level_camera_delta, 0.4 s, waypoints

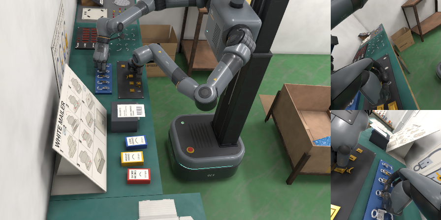R -206 1016 1310, 0 100 1, -14 1 -99, 0, tips 17 38 107, 24 53 109, 6 44 67, -13 42 59. L -37 1025 1299, 0 100 -1, 34 -1 -94, 0, tips 17 -35 107, 25 -58 109, 6 -44 75, -13 -40 66. Camera 1040, 7 69 72, 99 -11 0

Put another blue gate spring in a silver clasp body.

R502504496501504498501t501502499i500497497m500500500r500501500 L500508502t500500500i500501500m500500500r500500500
